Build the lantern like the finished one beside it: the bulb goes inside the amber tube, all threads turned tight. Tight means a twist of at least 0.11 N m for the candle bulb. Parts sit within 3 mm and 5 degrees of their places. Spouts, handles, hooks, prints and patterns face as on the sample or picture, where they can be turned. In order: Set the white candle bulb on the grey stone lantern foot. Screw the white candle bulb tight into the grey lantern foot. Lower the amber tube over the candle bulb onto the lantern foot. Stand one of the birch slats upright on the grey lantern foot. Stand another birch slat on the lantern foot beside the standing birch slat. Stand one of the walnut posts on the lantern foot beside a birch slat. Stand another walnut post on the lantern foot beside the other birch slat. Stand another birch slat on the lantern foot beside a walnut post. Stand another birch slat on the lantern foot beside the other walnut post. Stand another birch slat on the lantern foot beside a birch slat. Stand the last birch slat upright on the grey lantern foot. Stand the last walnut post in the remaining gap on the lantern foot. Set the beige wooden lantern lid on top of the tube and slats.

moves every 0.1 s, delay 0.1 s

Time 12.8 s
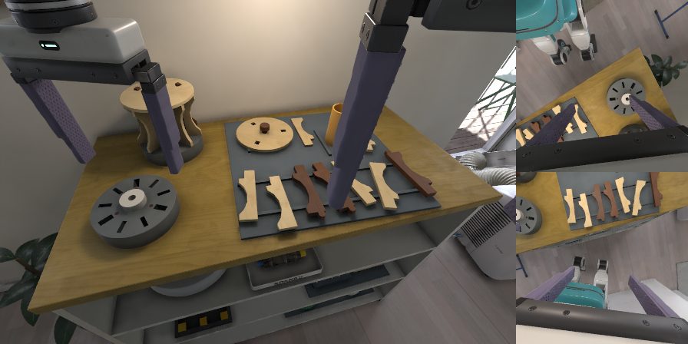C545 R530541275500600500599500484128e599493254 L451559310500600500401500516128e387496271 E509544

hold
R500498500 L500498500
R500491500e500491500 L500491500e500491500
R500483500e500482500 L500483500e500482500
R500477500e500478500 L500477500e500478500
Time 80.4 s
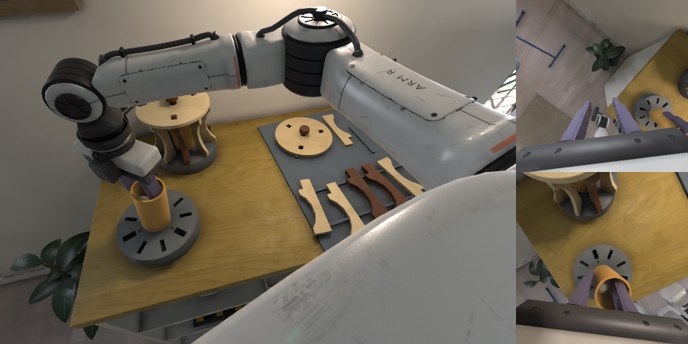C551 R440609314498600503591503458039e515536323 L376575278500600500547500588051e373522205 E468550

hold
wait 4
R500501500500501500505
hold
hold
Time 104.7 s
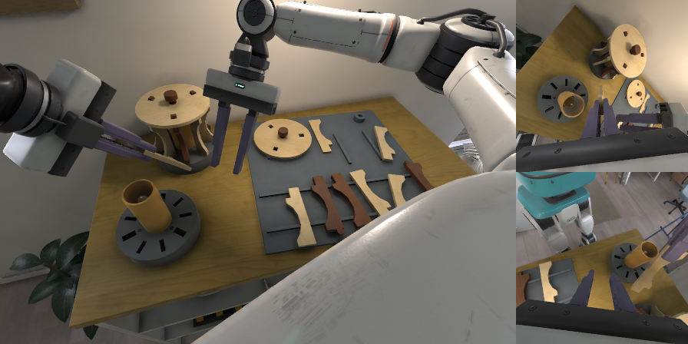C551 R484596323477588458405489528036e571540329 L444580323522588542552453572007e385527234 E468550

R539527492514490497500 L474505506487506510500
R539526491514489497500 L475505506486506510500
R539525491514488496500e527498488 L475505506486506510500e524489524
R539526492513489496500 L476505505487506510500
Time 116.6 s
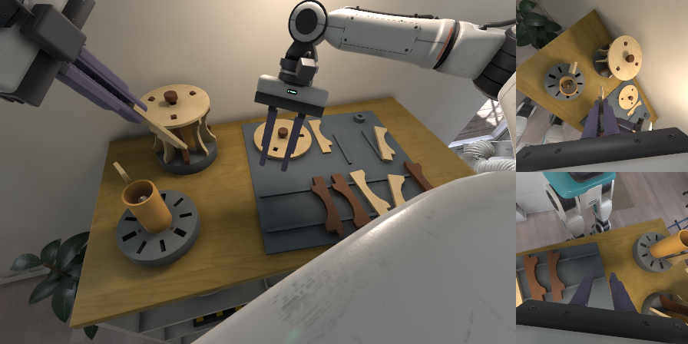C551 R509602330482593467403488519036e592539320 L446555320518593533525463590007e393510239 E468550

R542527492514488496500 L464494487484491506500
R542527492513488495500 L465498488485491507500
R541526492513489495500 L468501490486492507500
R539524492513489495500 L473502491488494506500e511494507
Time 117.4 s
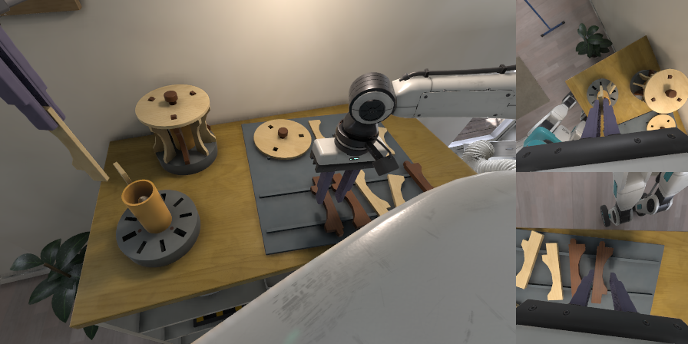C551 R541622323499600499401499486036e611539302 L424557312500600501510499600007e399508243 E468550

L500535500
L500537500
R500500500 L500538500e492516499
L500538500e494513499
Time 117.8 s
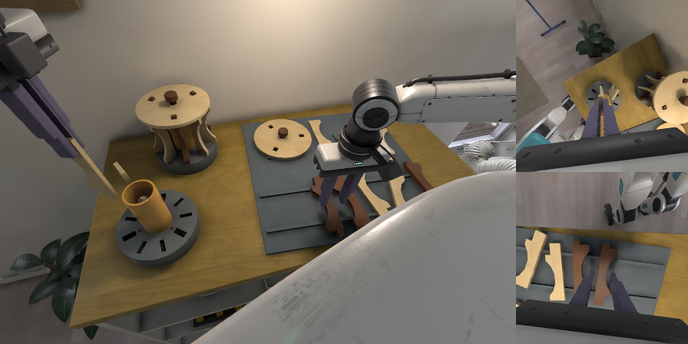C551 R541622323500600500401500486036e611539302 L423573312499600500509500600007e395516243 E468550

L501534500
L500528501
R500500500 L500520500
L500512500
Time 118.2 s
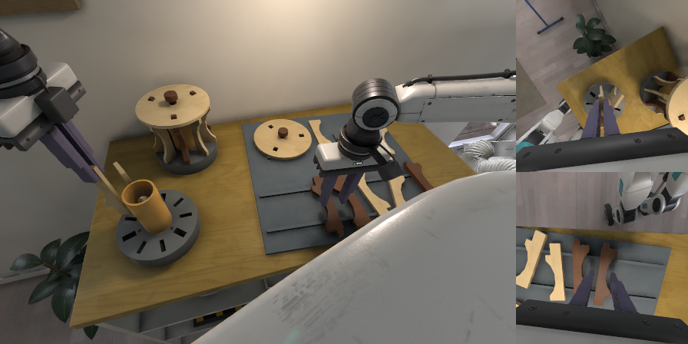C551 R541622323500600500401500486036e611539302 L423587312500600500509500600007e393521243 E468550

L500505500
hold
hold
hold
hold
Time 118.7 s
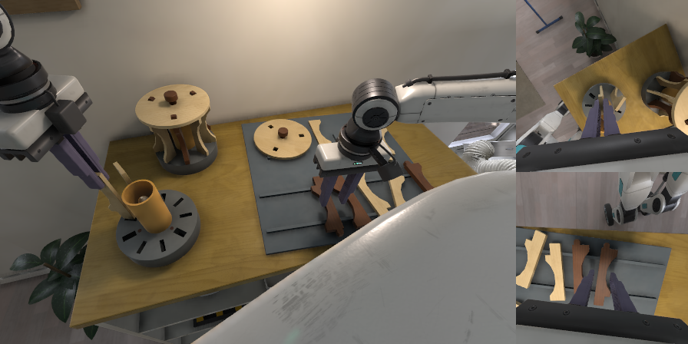C551 R541622323500600500401500486036e611539302 L423589312500600500509500600007e393522243 E468550

R500501500 L500501500
R500503500 L499503500
R500505500 L499505500
R500505500 L500506500
R500505500 L500506500
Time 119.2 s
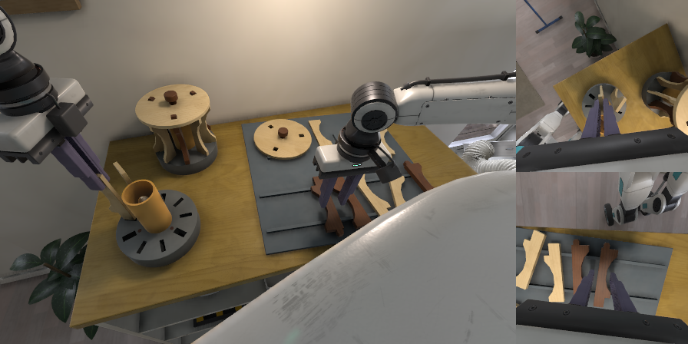C551 R541624323500600500401500486036e611539302 L423591312500600500509500600007e393523243 E468550

R500505500 L500506500
R499505500 L499506500
R500505500 L499505500
R500505500 L500506500
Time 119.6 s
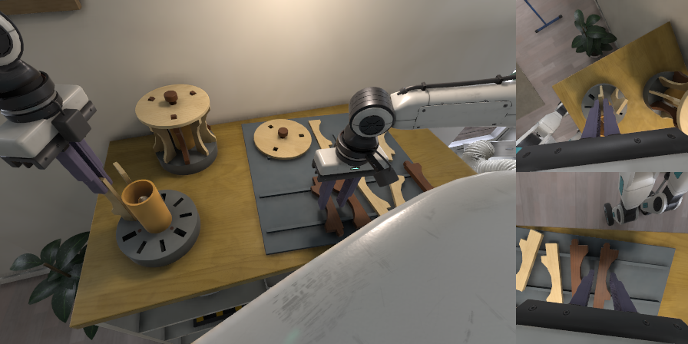C551 R541626323500600500401500486036e611540303 L423593312500600500509500600007e393524243 E468550

R500505500 L500506501500500500500
R500505500 L500506501
R500505500 L500506500
R499504500 L500506500
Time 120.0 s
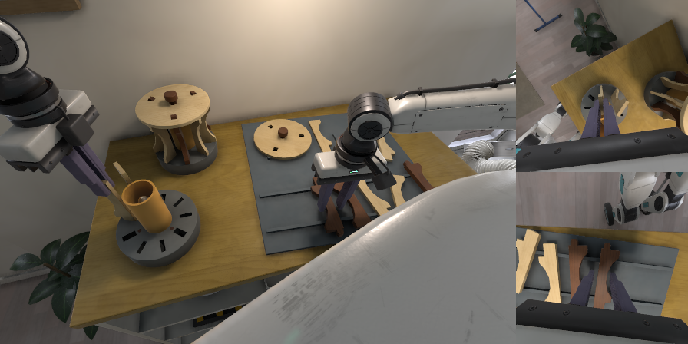C551 R541628323500600500401500486036e610540303 L423595312500600500509500600007e393526244 E468550

L499506500
L499506500
L500506500
L500506500
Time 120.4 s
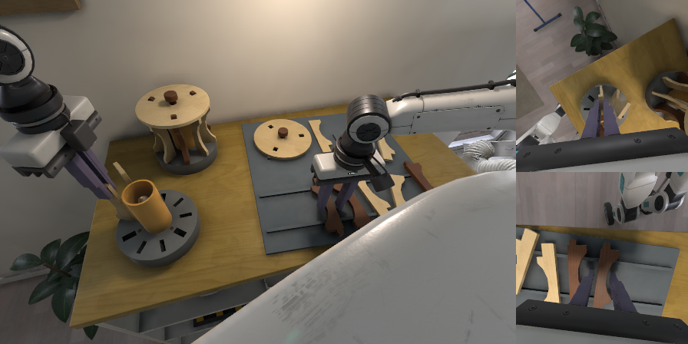C551 R541629323500600500401500486036e610540303 L423597312500600500509500600007e392527243 E468550

L500508500
L500509501
hold
hold
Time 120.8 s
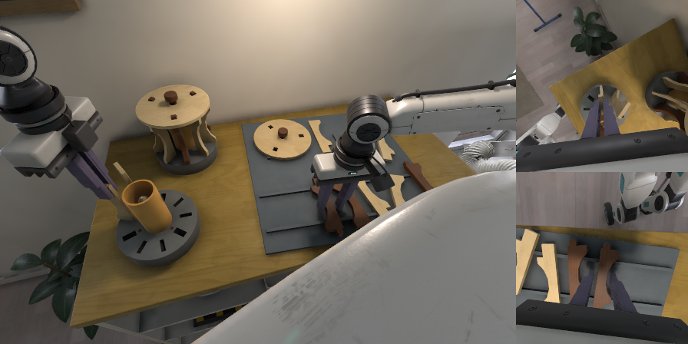C551 R541629323500600500401500486036e610540304 L423598313500600500509500600007e392527244 E468550

hold
L499505500
R500500501500500500463 L500502500500501500521
L500501500
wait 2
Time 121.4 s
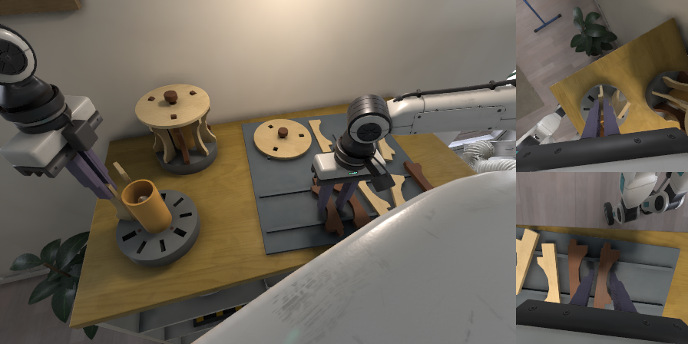C551 R541629323500600500401500486026e610540303 L423597312500600500510500599008e393527244 E468550

hold
hold
R500499500 L500499500
R500495500 L500494500
R499488500 L500487500e501491499
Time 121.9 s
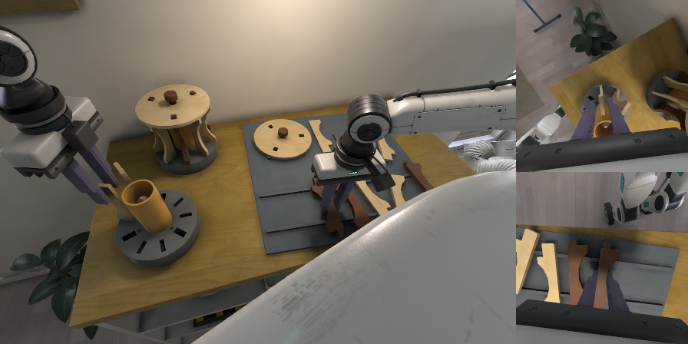C551 R541628323500600500401500486020e611540303 L423597312500600500510500599028e393527244 E468550

R496480500499501501500 L502479500501500499500e500487497
R491475501497502502500 L505473501502501499500
R482477503494505502500 L511475502505503498500
R473480504492508503500 L519481504509505496500
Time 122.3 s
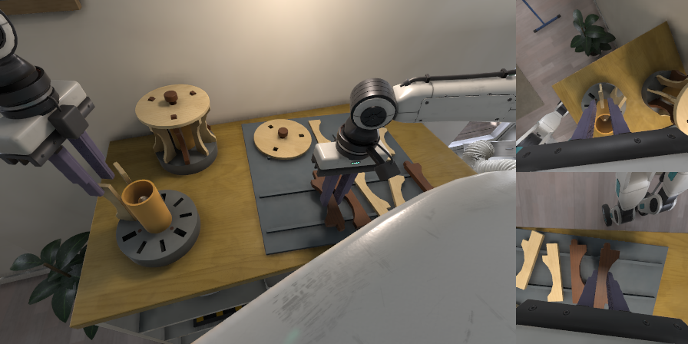C551 R538620323498600497401498488020e609539305 L425588313501600503511497599028e392521242 E468550

R464480505489510504500 L525486505512506494500
R459478506487511505500 L530486505514507493500
R456477506486511505500e471498525 L533486506516508493500e489500486
R456477506486511505500e470497523 L533486506516509494500
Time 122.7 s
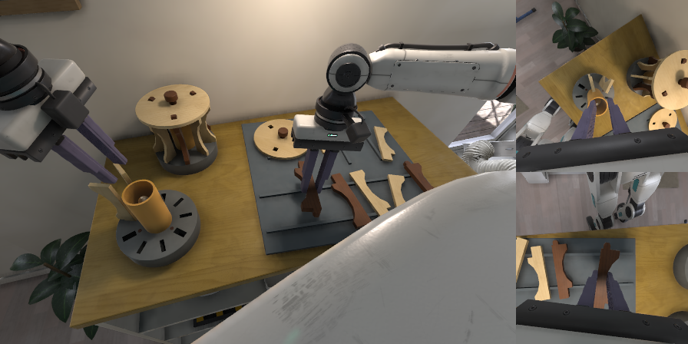C551 R522610326490597480401491505020e598540316 L437581315511597521520477595028e388521237 E468550

R456477506486512504500e469499521 L533486506516508494500
R457477506485512503500e466500520 L533486506516508494500
R457476507485511503500e465501518 L533485506517508495500
R457476506485510502500e464500516 L532485505517507496500
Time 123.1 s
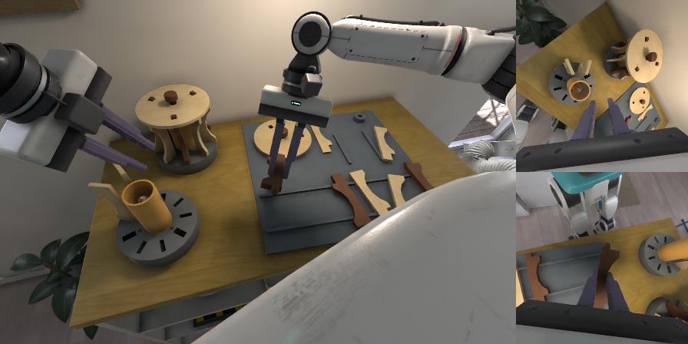C551 R503600328480590461404489525020e582540325 L451574317523588543529452583028e385522233 E468550

R457477506485510502500e463500514 L530486504516506496500
R457476507485510501500e461500512 L527486504514506497500
R461478506486509501500e464501509 L521490504511504498500
R467482505488507500500e467502506 L514493503508503498500
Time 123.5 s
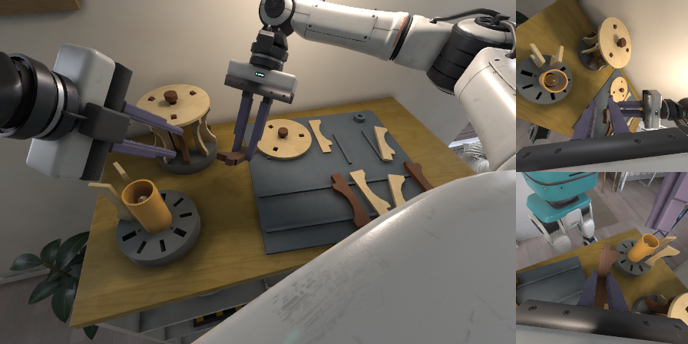C551 R484589331471578444409495540020e565539330 L464568319531574559533433567028e384523233 E468550

R477488504491505500500e477502503 L507497501
R486493502495503500500e486498502 L502499500
R494496501498502500500e496500500
L500500500501500500500
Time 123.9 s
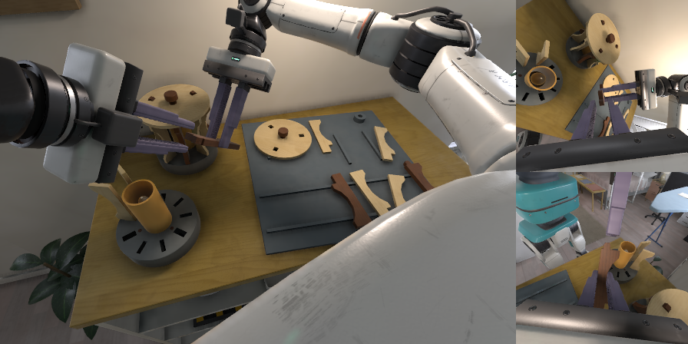C551 R475583333467571437412501547020e558539331 L467566320533571562533429563028e384524233 E468550

hold
hold
L500500500
hold
hold
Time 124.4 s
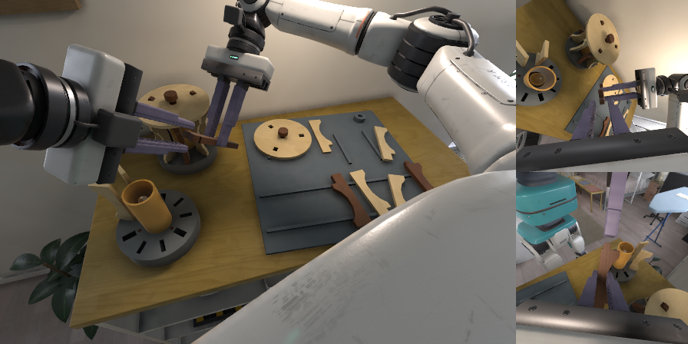C551 R475584333467571437412500547020e558540331 L467567320533570563533429562028e384524232 E468550

L501502502
L502505505
L505510509
L507514513
L507516515
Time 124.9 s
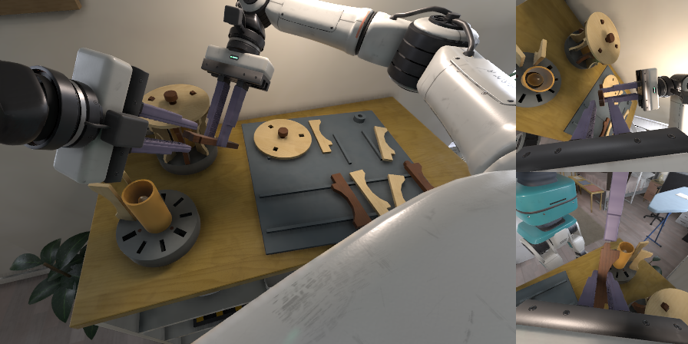C551 R475584333467571438412500547020e558540331 L468570323533570563533429562028e386527236 E468550

L507516513
L505512510
L503506506
L502503502
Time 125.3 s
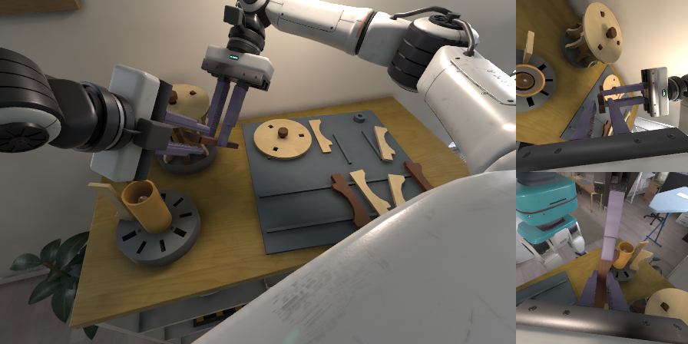C551 R475584333467571438412500547020e558540331 L471576328533570563533429562028e389529240 E468550

hold
hold
L500500500500500500472
hold
hold
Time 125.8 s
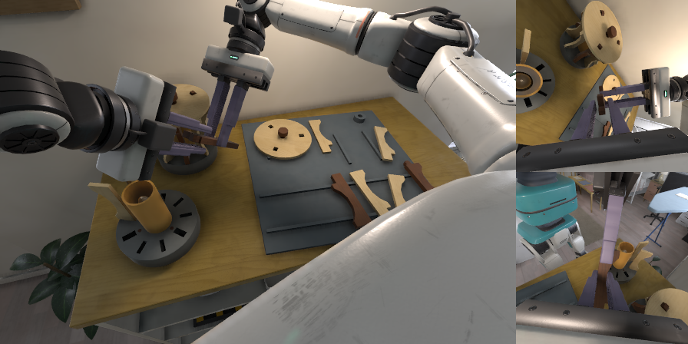C551 R475584333467571437412500547020e558540331 L471576328533570563533429562028e389530240 E468550

hold
hold
hold
R500500500500500500516
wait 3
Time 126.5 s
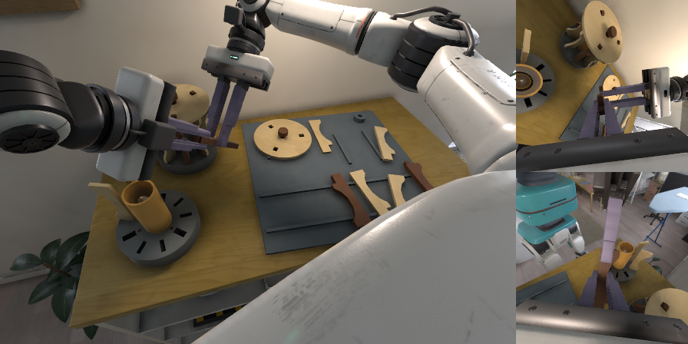C551 R475584333467571438412500547024e558540331 L471576328533570563533429562012e389530240 E468550

hold
hold
R501500500
R503496504
R507493507501499500500 L499500500
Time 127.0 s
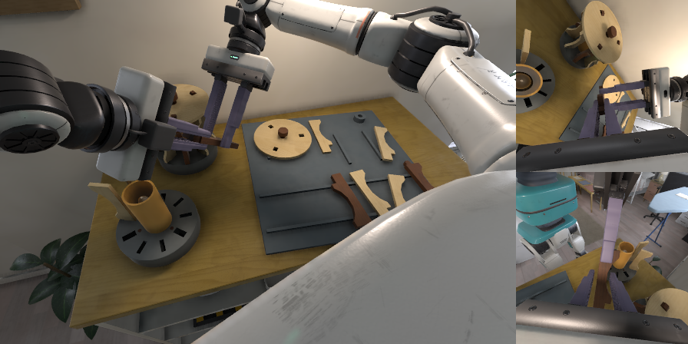C551 R475583333467571437412501547036e558540331 L471576328533570563533429562012e389530240 E468550

R515496507504498501500 L498500500499502501500
R524503505507496501500 L496501500498503504500
R535512501510493501500 L492502500497505507500
R542521496513491501500e541497491 L488503500496508510500
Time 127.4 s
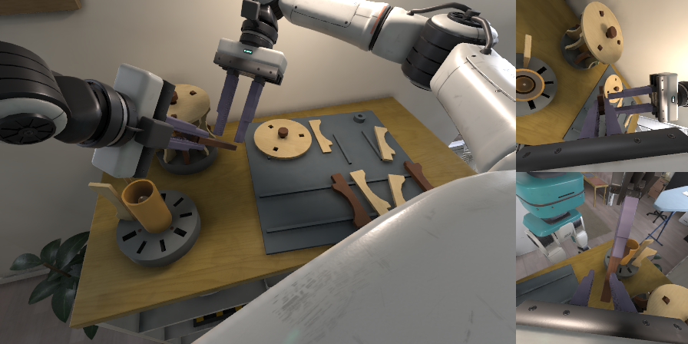C551 R486584335470576443409495541036e567539330 L469577328532574559540433562012e390528240 E468550

R546525493515490501500 L485504500495510512500
R548526493515489500500 L484504499494512513500
R549527494515488499500 L483504499494513513500
R549526494515488499500 L482504499494513513500
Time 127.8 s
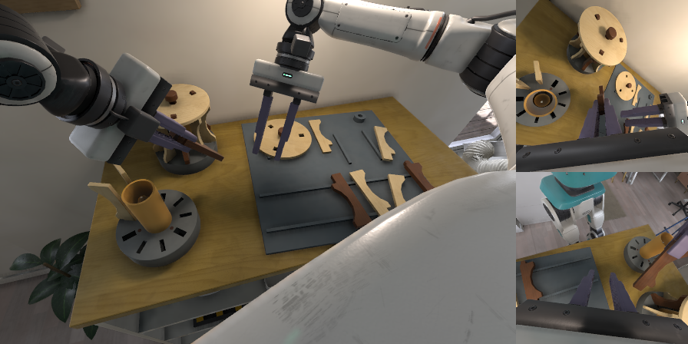C551 R506596332478588458404486523036e586539323 L462579328526584547562448558012e392524242 E468550

R549525493514488498500 L482505499494513513500
R549525493514488497500 L483504499493513512500
R549525494514487497500 L483504499493513511500
R548525494514487497500 L483504499492514511500
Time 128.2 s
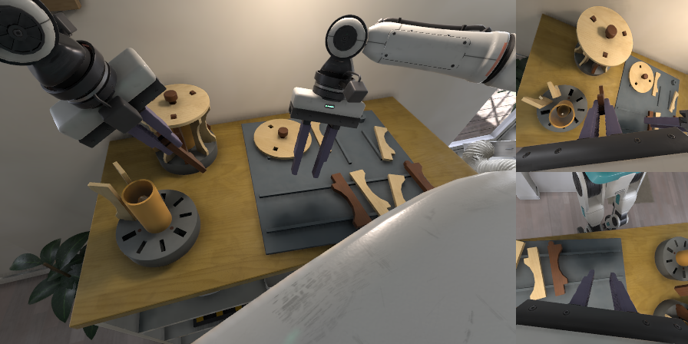C551 R528607329487596476401487501036e604539310 L454581327518593533581467548012e396522246 E468550

R548525494513487496500 L482503499492515510500e513493510
R548524494512487495500 L482503499492515510500
R544522495511489495500 L482503499492514509500
R538519495510490496500 L483503499491514508500
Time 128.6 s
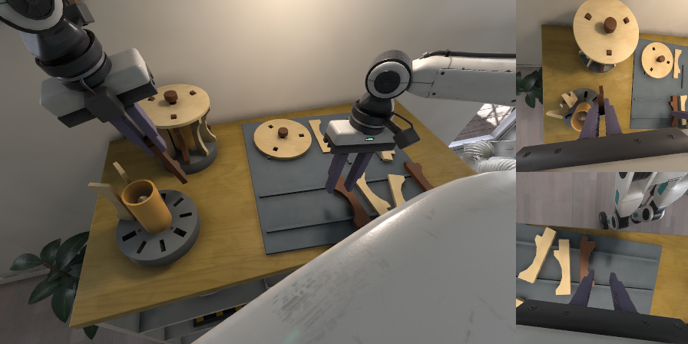C551 R549618327496600493402495481036e616537295 L446582327510598517594485531012e402521251 E468550

R526513497507493497500 L483503499491515508500
R515507498504496498500 L484504499492514507500
R507503499 L486508500493511505500
R502501500500500499500 L489512499495509504500
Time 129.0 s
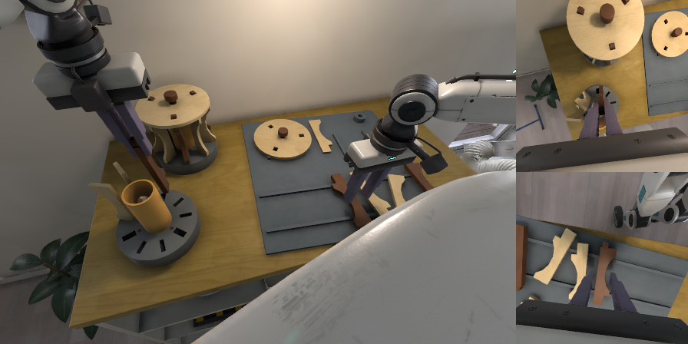C551 R557622326499600501404499473036e620535288 L439584326502600503599497513012e409522255 E468550

L494512500497505503500
L498510500499502501500
L500506500
hold
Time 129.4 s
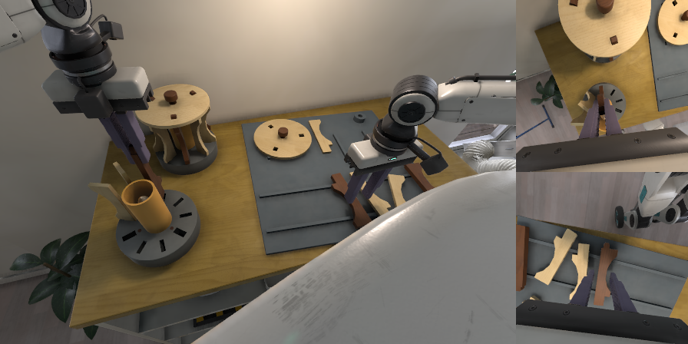C551 R557622326500600500404500473036e620535289 L438589326500600500600500507012e410524256 E468550

hold
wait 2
R500501500 L500501500
R500502500 L501503500
R500503500 L501506500
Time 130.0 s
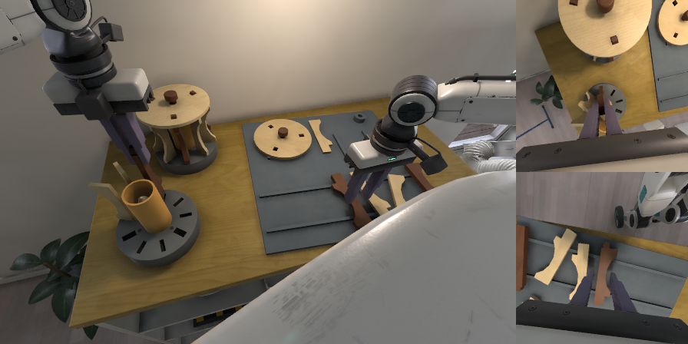C551 R557622326500600500404500473036e620535289 L438589326500600500600500508012e410524257 E468550

R500504500 L500509500
R500506500 L500510500
R500507500 L500510500
R500507500500499500500 L500512500
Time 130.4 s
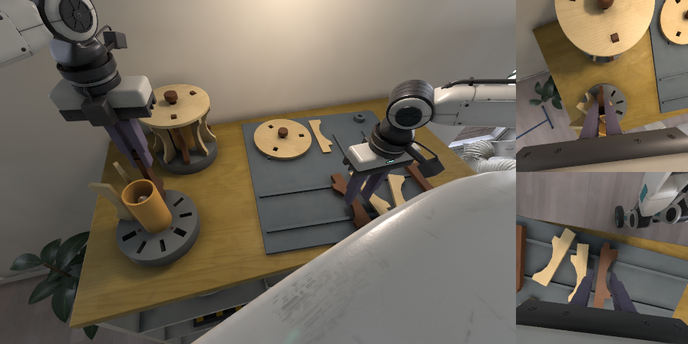C551 R557625326500600500404500473036e619535290 L438592326500600500600500508012e409526257 E468550

R499507501 L500514500e499504500
R499507501 L500516500e499504500
R500507501 L500516500500500500500
R500506500 L500516500
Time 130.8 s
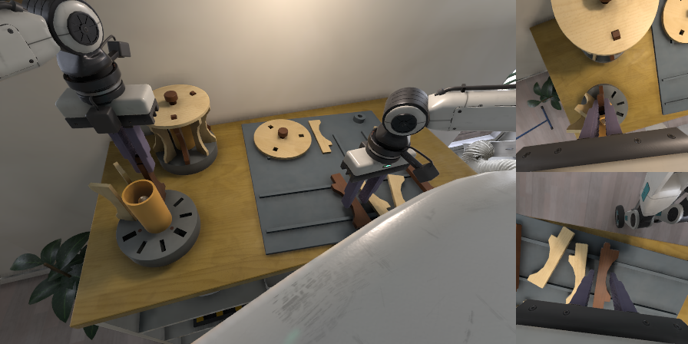C551 R557628326500600500404500473036e618536291 L438596326500600501600500508012e409527257 E468550

R500504500 L500515500
L500512500
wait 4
R499500502
hold
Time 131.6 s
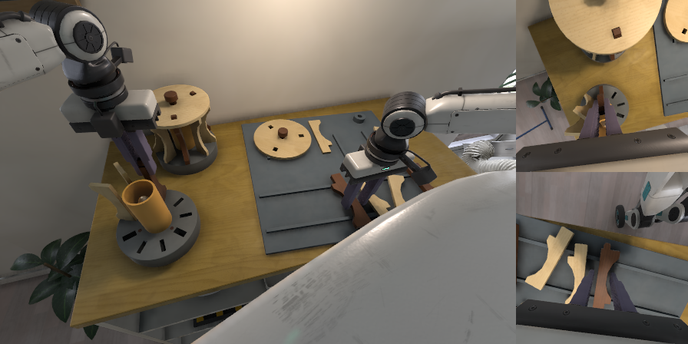C551 R557629326500600500404500473036e618536292 L438598327500600501600500508012e409528257 E468550

hold
hold
L500507500
R499501501500500500463 L500502500500500500516
hold
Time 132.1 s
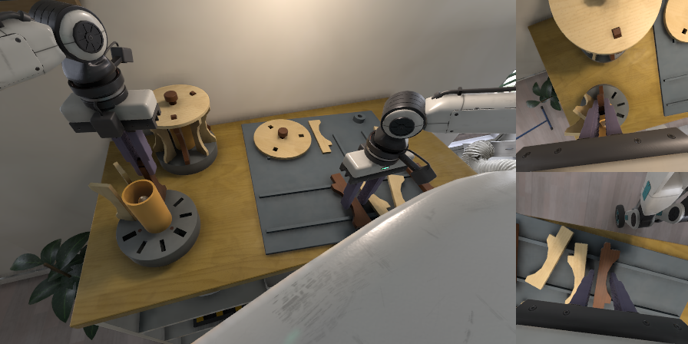C551 R557629326500600500404500473036e618536291 L438597326499600500600501508012e409528257 E468550

hold
hold
L499500500
hold
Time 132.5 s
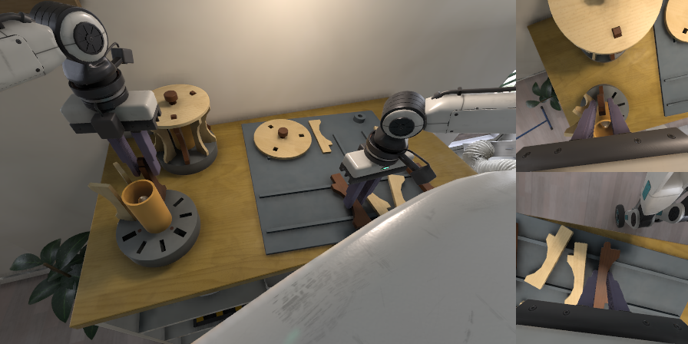C551 R557629326500600500404500473021e618536291 L438598326500600500600500508028e409528257 E468550

R500499500 L500498500
R500495500 L500494500
R500489500 L500489500
R497482499499501500500 L501479500
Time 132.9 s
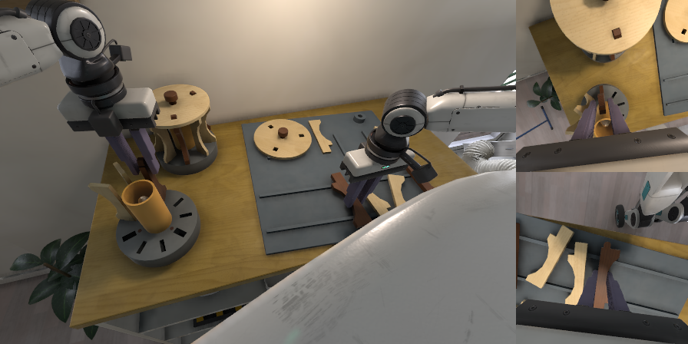C551 R557627326500600500404500473021e619535290 L438595326499600501600500508028e409527256 E468550

R493477500497502501500 L502471500501499499500
R484479501495504502500 L504470499502496499500e499483496
R475484502492507503500 L506475498503493498500e496484494
R466485502490509504500 L510483498505490496500
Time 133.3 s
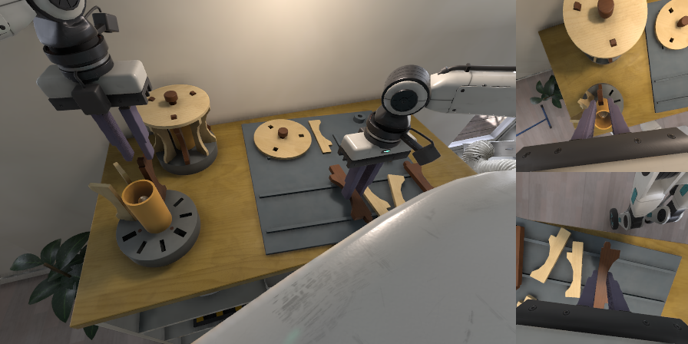C551 R550618326497600493402495479021e616537295 L440583326501600504599498513028e408520255 E468550

R460484502488510505500 L513489498506487495500
R457483502487511505500 L515492497507485494500
R457484502486511505500 L516491497507485493500
R457484502486511504500e473502528 L515491497507485493500
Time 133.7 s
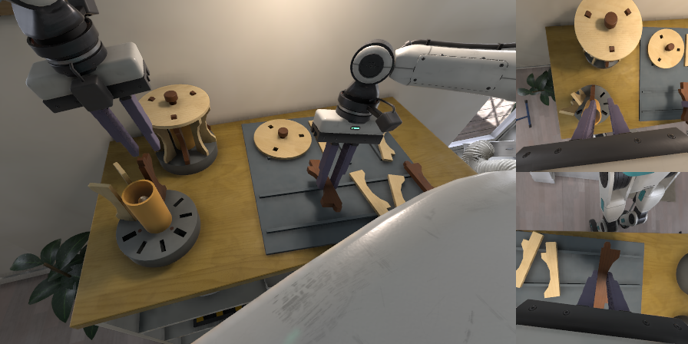C551 R532610327487596474401486497021e606540308 L446578325508599515593487534028e402518250 E468550

R457483502486511504500e470499527 L515492497506485493500
R457482502486510503500 L516492497506485492500
R458482502486510502500 L517491497506485491500
R458482503486510502500 L516491497506486491500e491495490
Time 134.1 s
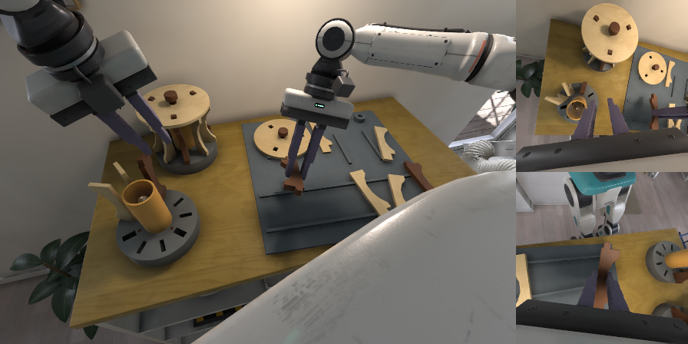C551 R512602328478587457403483517021e592540319 L453574323514595527581473552028e397517246 E468550

R457483503485510502500 L515492497505486491500
R457482503485509501500 L515492497505486490500
R458482503485509501500 L515491497505486489500
R457481502484509500500 L515491496505486489500
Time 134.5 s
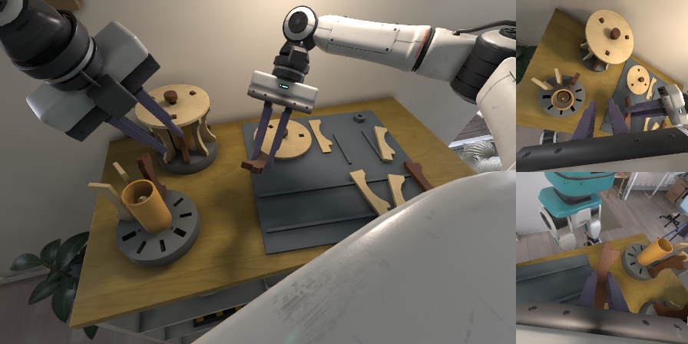C551 R493594330469575441407488534021e576542327 L460571322521590539563457565028e394516242 E468550

R459482502484508500500 L516490496504487490500
R463484503486506500500e465502507 L514492497504488490500
R470487503489505500500e470501505 L511493498503490491500
R478490502492504500500e478502503 L508496498502494494500
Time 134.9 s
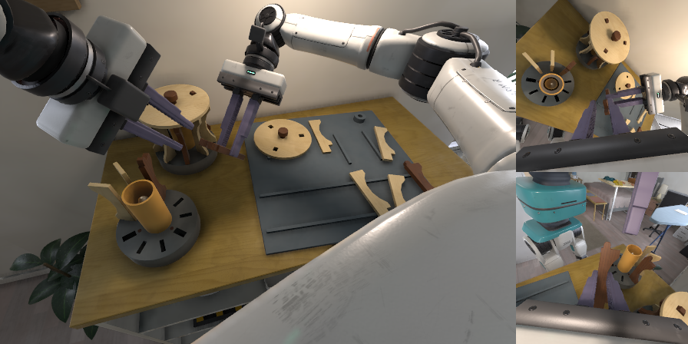C551 R477587331463561430410497544021e560544331 L466567320526583549543445572028e392516239 E468550

R487495501495503500500e487501502 L506497499501497496500
R495498500 L502499500500498498500
R499499500
hold
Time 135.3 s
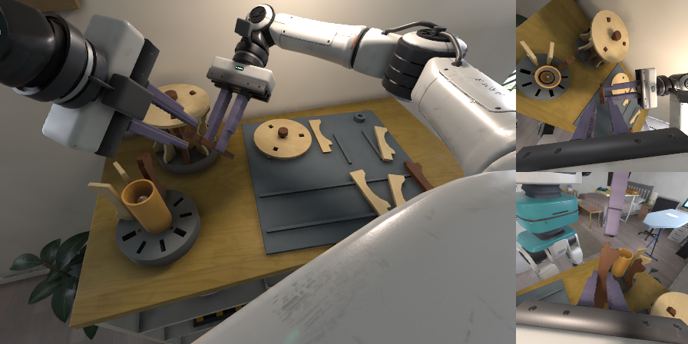C551 R474585331461557428412499547021e557544331 L467566320527582550538443573028e391515239 E468550

hold
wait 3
R501500499
hold
hold
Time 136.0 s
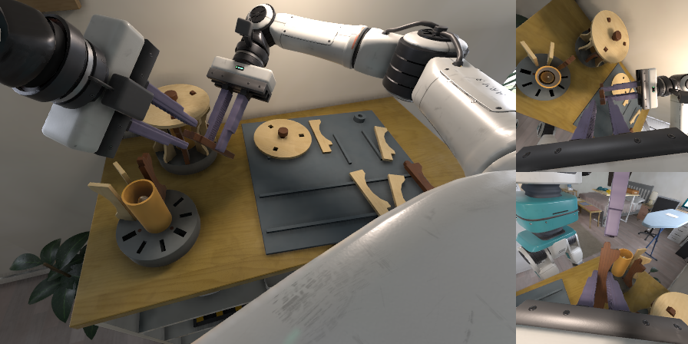C551 R474585331461558428412499547021e558544331 L467566320527582550538443573028e391516239 E468550

hold
L501502502
L503506504501500501500
L505511508
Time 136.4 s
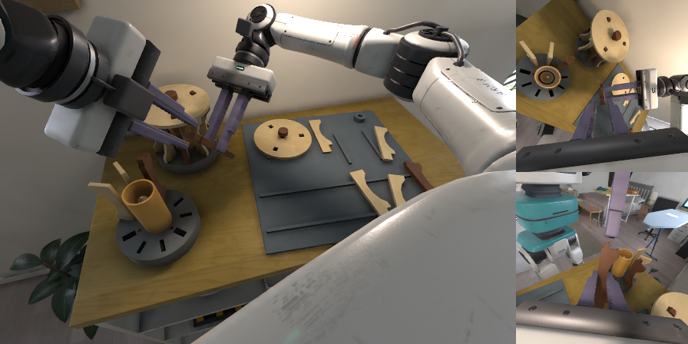C551 R474585331461558428412499547021e558544331 L468567321526582551539443572028e392516240 E468550

L506515511e506503510
L506518512
R500501500 L506518511
L503514508
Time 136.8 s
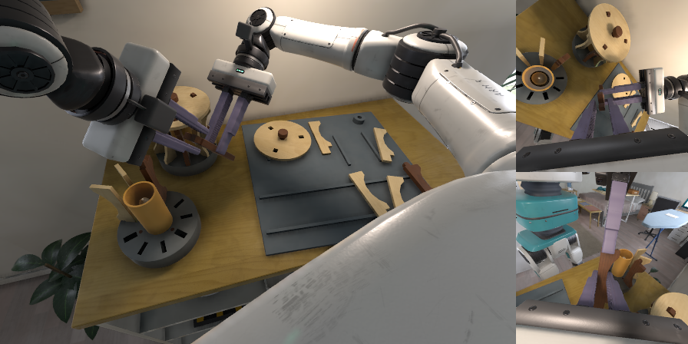C551 R474587331461558428412499547021e557544331 L470576326526582551539443572028e395520244 E468550

L502508505
hold
hold
L500500500500500500472
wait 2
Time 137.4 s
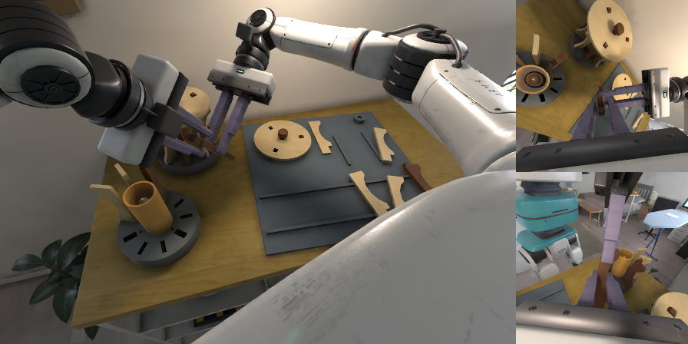C551 R474587331461558428412499547021e557544331 L471578327526582551539443572028e395521245 E468550

hold
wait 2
R500500500500500499516
hold
hold
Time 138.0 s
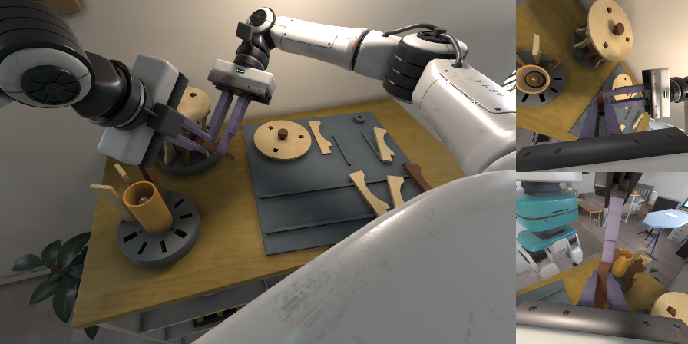C551 R474587331461558428412499547021e557544331 L471578327526582551539443572012e395521245 E468550

R500500500500500500500
hold
hold
R500500501
